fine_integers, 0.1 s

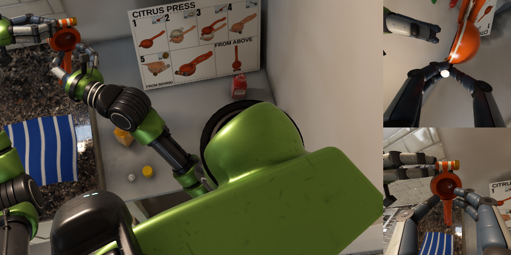R 585 -136 452, 93 -19 -31, -27 -93 -26, 26, tips 0 -22 145, 12 21 147, -12 21 146. L 653 -135 496, -31 -91 -27, 88 -16 -45, 2, tips 0 11 144, 12 -4 145, -12 -12 147. Base. Camera 8 -57 1347, 26 -20 -94, -61 -79 0
58535,-13614,45201,-24369,5898,-18231,2591,0,-2204,14521,1152,2118,14684,-1151,2076,14635,65318,-13483,49621,14185,16759,-15515,216,0,1100,14357,1151,-423,14453,-1152,-1231,14664,0,0,0

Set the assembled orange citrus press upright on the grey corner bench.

58661,-13601,45226,-24364,5897,-18240,3673,0,-3103,14521,1152,2968,14684,-1151,2976,14635,65292,-13474,49696,14184,16766,-15518,0,0,-1409,12953,1152,685,13939,-1152,1960,12677,-4,1,-1
